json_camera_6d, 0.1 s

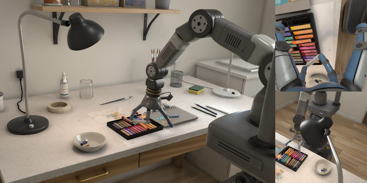R 44 128 1204, -14 92 38, -28 33 -90, 82, tips 0 -97 106, 96 0 108, 0 -1 116, -72 0 122. Camera 560, 5 -95 -31
{"arm": {"position": [0.044, 0.128, 1.204], "rotation": [0.951, 0.227, -0.211, -0.279, 0.328, -0.903], "gripper": 0.082, "thumb": [0.000, -0.097, 0.106], "index": [0.096, 0.000, 0.108], "middle": [0.000, -0.001, 0.116], "ring": [-0.072, 0.000, 0.122]}}

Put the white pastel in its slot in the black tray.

{"arm": {"position": [0.066, 0.122, 1.240], "rotation": [0.830, 0.325, -0.453, -0.541, 0.270, -0.797], "gripper": 0.083, "thumb": [0.000, -0.098, 0.105], "index": [0.098, 0.000, 0.106], "middle": [0.000, -0.001, 0.116], "ring": [-0.068, 0.000, 0.123]}}
